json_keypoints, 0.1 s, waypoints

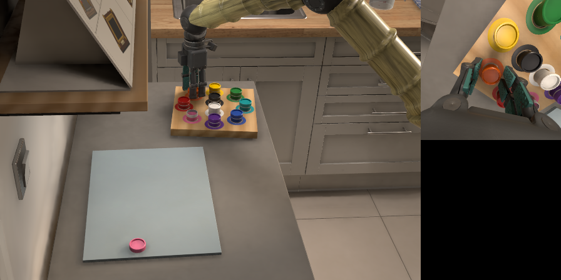R 579 -837 915, 0 0 -100, -8 100 0, 46. Camera 1083 715 1833, -28 -78 -56, -95 32 3
{"arm": {"points": [579.0, -836.8, 1035.5, 581.4, -870.0, 915.5, 575.9, -804.0, 915.5]}}

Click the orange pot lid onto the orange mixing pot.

{"arm": {"points": [578.8, -836.7, 1036.0, 581.2, -873.4, 916.2, 575.2, -801.3, 915.8]}}
